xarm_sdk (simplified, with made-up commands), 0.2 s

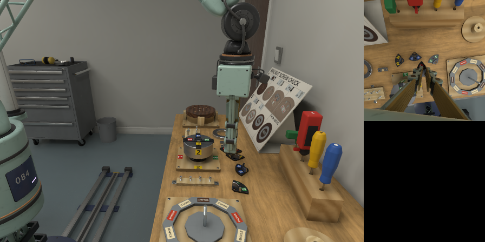R 850 -32 109, 2 -1 -100, -26 -96 0, 11. Camera 730 -645 432, -4 93 -38, 100 5 0
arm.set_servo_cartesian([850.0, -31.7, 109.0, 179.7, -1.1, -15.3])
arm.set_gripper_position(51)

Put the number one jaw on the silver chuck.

arm.set_servo_cartesian([830.1, -15.1, 122.5, 179.8, 0.0, 3.9])
arm.set_gripper_position(0)
